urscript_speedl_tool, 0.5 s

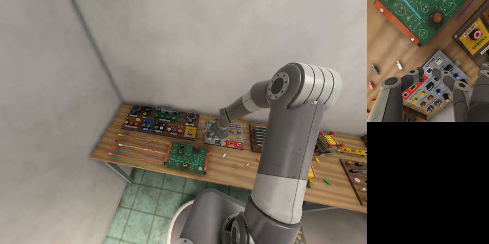R 213 822 469, -4 100 8, -47 -9 88, 18, tips 0 -22 175, 30 124 158, 0 20 178, -30 125 157. Base. Head 26 53. Camera 930, 0 80 59, 100 0 0

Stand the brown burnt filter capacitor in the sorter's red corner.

speedl(in_tool([0.294, -0.038, -0.002, 0.07, 0.06, -0.99]), a=5)
rq_move(224)
set_thumb([0.000, 0.000, 0.000])
set_index([0.000, 0.000, 0.000])
set_middle([0.000, 0.000, 0.000])
set_ring([0.000, 0.000, 0.000])
set_base([0.000, 0.000, 0.000])
set_head([0.00, 0.00])
